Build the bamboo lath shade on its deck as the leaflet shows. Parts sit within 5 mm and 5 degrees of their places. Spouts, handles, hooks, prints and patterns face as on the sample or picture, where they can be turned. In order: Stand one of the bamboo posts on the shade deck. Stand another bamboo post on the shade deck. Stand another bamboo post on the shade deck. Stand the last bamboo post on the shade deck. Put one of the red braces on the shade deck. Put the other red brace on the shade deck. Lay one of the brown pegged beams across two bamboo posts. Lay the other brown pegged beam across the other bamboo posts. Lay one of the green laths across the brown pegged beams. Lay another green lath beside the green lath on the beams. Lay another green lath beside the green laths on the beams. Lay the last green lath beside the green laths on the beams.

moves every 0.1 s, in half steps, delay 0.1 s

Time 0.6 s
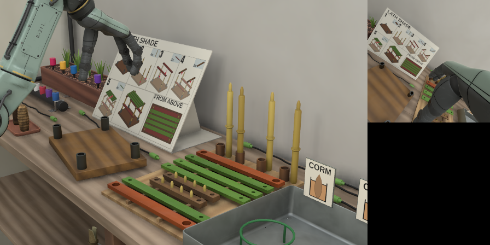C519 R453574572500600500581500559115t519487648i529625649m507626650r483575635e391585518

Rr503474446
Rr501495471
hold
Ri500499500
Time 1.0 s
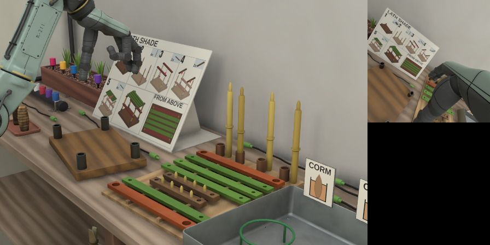C519 R453574572500600500581500559115t519487647i530625649m508626650r487548581e391585518

R513496499t500504501i500494501m500496500r500500499
R531492498503502497500t500507501i500491501m500493500
R557492496503502494500t500510501i500489500m500490500
R579494494506504492500t500510500i500490500m500490500
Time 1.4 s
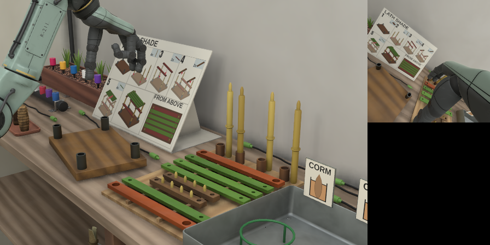C519 R460572572502600501581498558103t520494649i530615650m508619650r487548580e395583518

R594494494509506489500t500510500i500490500m500489500
R596498494509506486500t500510500i500490500m500489500
R599500494510508485500t500510500i500489500m500489500
R599502494510508485500t500511500i500489500m500489500
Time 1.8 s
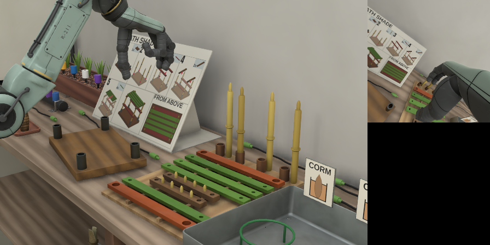C519 R481572571510599507583487554077t520507649i530601650m508604650r487548580e402581517

R599502494506510486500t500511500i500495500m500489500
R601504496504512490500t500510500i500496500m500495500
R602506500502514496500t500503500i500496500m500495500
R602506500497514503500t500502500
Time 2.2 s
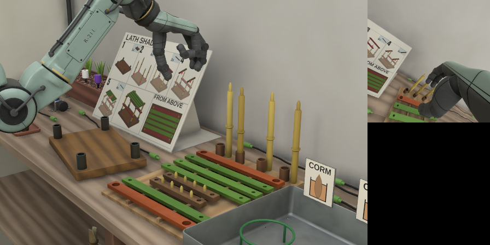C519 R504573570516598509587481546057t520519649i530594650m508595650r487548580e411577518

R602508500496512507500t500502500i500498500
R605508500496510510500t500511499i500495499m500494499r500500497
R603508498494510511500t500501500i501500500m500499500r501500500
R596506497494508511500r500500501
